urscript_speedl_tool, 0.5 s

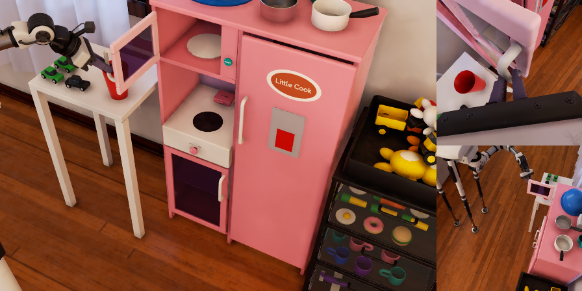R -312 851 1197, 63 73 28, 39 1 -92, 12. Camera 1833, 1 70 71, 100 -2 0

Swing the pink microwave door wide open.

speedl(in_tool([-0.024, -0.075, -0.020, -0.07, 0.00, 0.05]), a=5)
rq_move(200)
